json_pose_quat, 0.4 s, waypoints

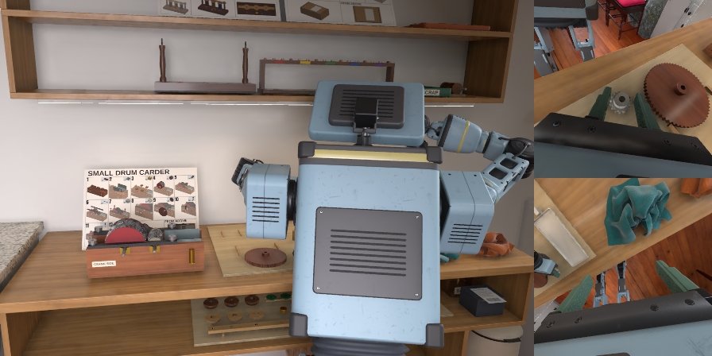R 381 -204 280, 0 0 -100, 0 -100 0, 110. L 326 152 38, -69 33 -64, 43 90 0, 41. Base. Camera -1116 146 654, 97 9 -24, 10 -99 2
{"right": {"position": [0.381, -0.204, 0.280], "rotation": [0.000, -1.000, 0.000, 0.000], "gripper": 0.110}, "left": {"position": [0.326, 0.152, 0.038], "rotation": [0.415, -0.200, -0.883, -0.093], "gripper": 0.041}, "base": [0.000, 0.000, 0.000]}

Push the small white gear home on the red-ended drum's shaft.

{"left": {"gripper": 0.001}}
